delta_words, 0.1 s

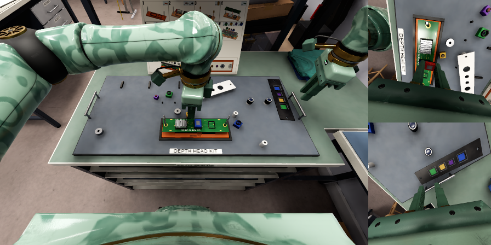R 397 341 325, -1 100 0, 34 0 94, 25. L 23 349 261, -1 100 -1, 12 1 99, 23. Base. Head 0 58. Camera 454, 0 85 53, 100 0 0

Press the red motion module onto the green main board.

R right 0 L right 45 down 15 near 10 ccw 5 close 23 E500499
